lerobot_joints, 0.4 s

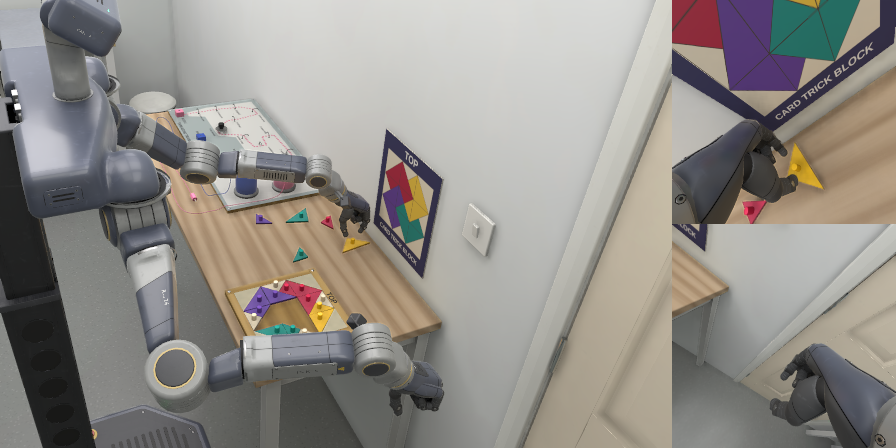R joints 88 69 -79 71 80 -58 -23, 476 -559 143, 0 0 -100, 100 0 0, 18, tips 15 24 125, 15 70 126, 7 43 74, -10 40 66, -22 39 60. L joints 1 55 -43 40 15 -54 33, 700 72 50, 0 0 -100, -100 -1 0, 18, tips 15 -24 124, 15 -70 125, 6 -43 74, -10 -40 66, -21 -39 59. Torso joints 661. Base. Camera -54 -1153 1094, 40 71 -58, 89 -44 8
{"right_j1.pos": 87.6, "right_j2.pos": 68.8, "right_j3.pos": -78.7, "right_j4.pos": 70.6, "right_j5.pos": 79.9, "right_j6.pos": -58.4, "right_j7.pos": -23.2, "right_grip.pos": 19, "right_thumb_x.pos": 14.8, "right_thumb_y.pos": 23.7, "right_thumb_z.pos": 124.6, "right_index_x.pos": 14.8, "right_index_y.pos": 69.9, "right_index_z.pos": 125.6, "right_middle_x.pos": 6.7, "right_middle_y.pos": 43.2, "right_middle_z.pos": 74.4, "right_ring_x.pos": -10.1, "right_ring_y.pos": 40.3, "right_ring_z.pos": 65.8, "right_little_x.pos": -21.7, "right_little_y.pos": 39.1, "right_little_z.pos": 59.8, "left_j1.pos": 1.0, "left_j2.pos": 55.0, "left_j3.pos": -43.4, "left_j4.pos": 40.4, "left_j5.pos": 15.5, "left_j6.pos": -54.1, "left_j7.pos": 32.5, "left_grip.pos": 18, "left_thumb_x.pos": 14.7, "left_thumb_y.pos": -23.7, "left_thumb_z.pos": 124.4, "left_index_x.pos": 14.9, "left_index_y.pos": -69.6, "left_index_z.pos": 125.5, "left_middle_x.pos": 6.5, "left_middle_y.pos": -43.2, "left_middle_z.pos": 73.9, "left_ring_x.pos": -9.6, "left_ring_y.pos": -40.0, "left_ring_z.pos": 66.2, "left_little_x.pos": -21.4, "left_little_y.pos": -39.2, "left_little_z.pos": 59.3, "t1.pos": 660.6, "forward.pos": 0.0, "left.pos": 0.0, "turn_left.pos": 0.0}

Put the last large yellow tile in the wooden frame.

{"right_j1.pos": 87.6, "right_j2.pos": 68.8, "right_j3.pos": -78.7, "right_j4.pos": 70.6, "right_j5.pos": 79.9, "right_j6.pos": -58.4, "right_j7.pos": -23.2, "right_grip.pos": 18, "right_thumb_x.pos": 14.9, "right_thumb_y.pos": 23.7, "right_thumb_z.pos": 124.6, "right_index_x.pos": 14.7, "right_index_y.pos": 69.7, "right_index_z.pos": 125.6, "right_middle_x.pos": 6.6, "right_middle_y.pos": 43.1, "right_middle_z.pos": 74.5, "right_ring_x.pos": -10.1, "right_ring_y.pos": 40.3, "right_ring_z.pos": 65.4, "right_little_x.pos": -21.1, "right_little_y.pos": 38.9, "right_little_z.pos": 59.1, "left_j1.pos": -0.2, "left_j2.pos": 54.7, "left_j3.pos": -43.1, "left_j4.pos": 35.9, "left_j5.pos": 15.6, "left_j6.pos": -49.8, "left_j7.pos": 31.7, "left_grip.pos": 4, "left_thumb_x.pos": 15.3, "left_thumb_y.pos": -33.7, "left_thumb_z.pos": 123.6, "left_index_x.pos": 15.3, "left_index_y.pos": -60.1, "left_index_z.pos": 125.6, "left_middle_x.pos": 6.4, "left_middle_y.pos": -43.2, "left_middle_z.pos": 74.0, "left_ring_x.pos": -9.6, "left_ring_y.pos": -40.0, "left_ring_z.pos": 65.3, "left_little_x.pos": -20.8, "left_little_y.pos": -39.2, "left_little_z.pos": 58.8, "t1.pos": 660.6, "forward.pos": -0.2, "left.pos": 0.2, "turn_left.pos": 0.0}
